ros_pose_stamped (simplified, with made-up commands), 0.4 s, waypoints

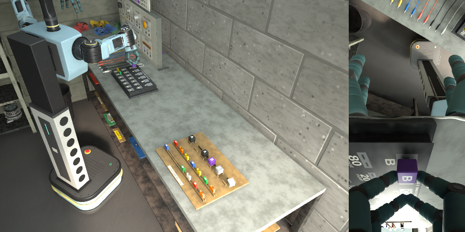R 521 -113 928, -20 -42 -88, 89 -45 2, 19, tips 19 -17 129, 19 18 130, -19 4 126, -19 -5 126. L 401 272 1261, 0 0 -100, 0 -100 0, 112, tips 19 66 131, 19 -66 131, -19 -66 131, -19 66 131. Base. Camera -777 -1250 1828, 66 41 -63, 53 -85 1
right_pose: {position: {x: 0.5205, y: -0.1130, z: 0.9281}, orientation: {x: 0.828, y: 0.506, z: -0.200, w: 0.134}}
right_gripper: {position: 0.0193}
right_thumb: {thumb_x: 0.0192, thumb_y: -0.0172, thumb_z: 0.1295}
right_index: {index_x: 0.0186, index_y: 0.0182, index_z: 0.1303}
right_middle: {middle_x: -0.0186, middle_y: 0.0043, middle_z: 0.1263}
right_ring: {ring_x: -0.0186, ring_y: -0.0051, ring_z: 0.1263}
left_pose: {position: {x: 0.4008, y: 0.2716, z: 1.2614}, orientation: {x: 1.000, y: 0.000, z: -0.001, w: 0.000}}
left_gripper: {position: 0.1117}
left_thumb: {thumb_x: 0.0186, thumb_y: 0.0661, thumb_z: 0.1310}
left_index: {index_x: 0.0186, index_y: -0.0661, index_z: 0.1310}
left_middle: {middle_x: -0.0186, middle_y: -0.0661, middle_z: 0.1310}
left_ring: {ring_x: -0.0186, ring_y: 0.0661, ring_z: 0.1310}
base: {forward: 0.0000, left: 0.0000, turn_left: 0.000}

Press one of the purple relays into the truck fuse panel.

right_pose: {position: {x: 0.5203, y: -0.1137, z: 0.9190}, orientation: {x: 0.828, y: 0.506, z: -0.200, w: 0.133}}
right_gripper: {position: 0.0045}
right_thumb: {thumb_x: 0.0192, thumb_y: 0.0118, thumb_z: 0.1145}
right_index: {index_x: 0.0186, index_y: -0.0277, index_z: 0.0954}
right_middle: {middle_x: -0.0186, middle_y: -0.0261, middle_z: 0.1019}
right_ring: {ring_x: -0.0186, ring_y: 0.0254, ring_z: 0.1019}
left_pose: {position: {x: 0.4013, y: 0.2716, z: 1.2611}, orientation: {x: 1.000, y: 0.000, z: -0.001, w: 0.000}}
base: {forward: -0.0002, left: -0.0002, turn_left: 0.000}
